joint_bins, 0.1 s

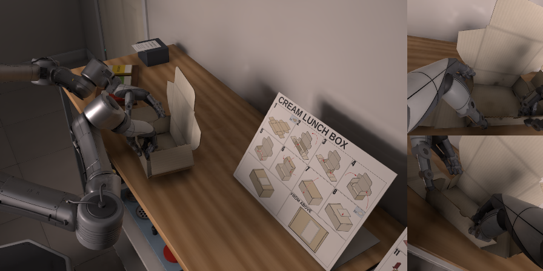R joints 64 45 -63 129 43 -90 79, 581 -59 59, -1 0 -100, 98 20 -1, 0, tips 17 44 133, 24 58 136, 6 56 135, -11 53 130. L joints 41 51 -45 127 35 -61 108, 629 84 82, 10 -74 -66, -97 -22 9, 104, tips 8 12 132, 25 -113 134, 6 -115 134, -11 -115 130. Torso joints 579. Base. Camera 418 -1110 920, 26 75 -60, 94 -33 0

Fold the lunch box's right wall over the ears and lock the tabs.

128 128 128 128 128 128 128 0 128 128 128 128 128 128 128 128 128 128 128 128 123 127 128 128 118 133 126 255 128 128 128 128 128 128 129 129 128 128 128 128 128 128 128 128
